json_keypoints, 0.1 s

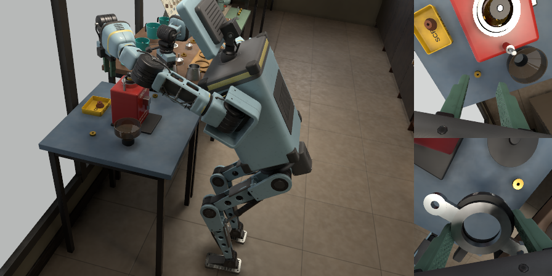R 463 -189 941, 0 1 -100, 71 -70 0, 79. L 622 81 1052, 0 0 -100, -82 58 0, 39. Base. Camera -56 1448 1837, 13 -79 -59, -97 -23 9
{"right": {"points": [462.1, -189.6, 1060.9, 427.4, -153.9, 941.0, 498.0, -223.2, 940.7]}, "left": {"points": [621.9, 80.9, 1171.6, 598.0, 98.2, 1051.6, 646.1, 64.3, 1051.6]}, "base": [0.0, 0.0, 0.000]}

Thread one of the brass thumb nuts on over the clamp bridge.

{"right": {"points": [469.1, -177.6, 1101.9, 437.8, -145.4, 982.0, 501.6, -207.6, 981.7]}, "left": {"points": [654.0, 127.8, 1169.6, 628.4, 143.5, 1049.8, 679.7, 114.8, 1049.4]}}
